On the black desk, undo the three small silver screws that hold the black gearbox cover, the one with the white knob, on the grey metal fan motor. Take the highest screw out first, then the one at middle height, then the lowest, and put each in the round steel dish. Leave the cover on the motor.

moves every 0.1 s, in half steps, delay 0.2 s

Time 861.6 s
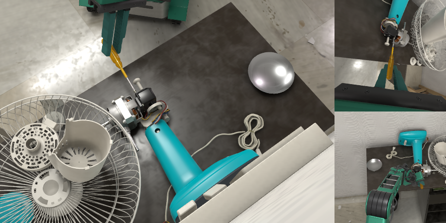C571 R460706362470579447434442452020e470590483

R504494499461488565500
R504494499461488565500
R504494499464490562500
R506496499469490550500
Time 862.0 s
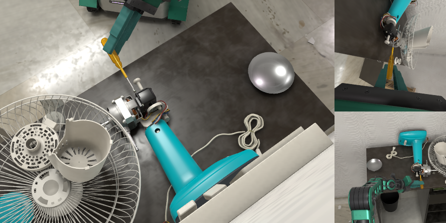C571 R460706362446542427472409469020e495606480

R506494499479494534500
R504496499490496515500
hold
R504496499
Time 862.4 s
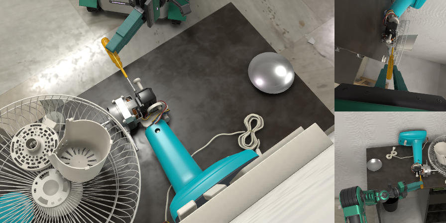C571 R460705362441511420501401486020e509623477

hold
R504496501
R499498504
R495498507503498496500
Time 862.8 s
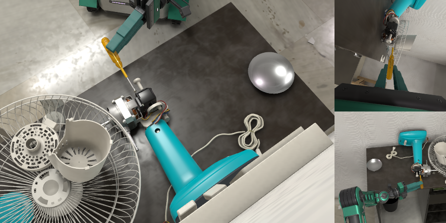C571 R460705362441509420503401486020e509624477

R495498507508502485500
R497498508518506468500
R497500506529508451500
R499498504536508440500
